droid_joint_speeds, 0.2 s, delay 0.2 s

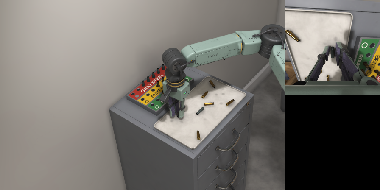R joints 45 96 -85 106 -83 93 -31, 703 75 814, -1 0 -100, 100 5 -1, 19. Torso joints 578. Base. Camera -59 950 1998, 54 -50 -68, -74 -66 -10

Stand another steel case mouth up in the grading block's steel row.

[0.00, -0.01, -0.02, -0.01, -0.01, 0.00, -0.01, 0.93, 0.000, 0.000, 0.000, 0.00]
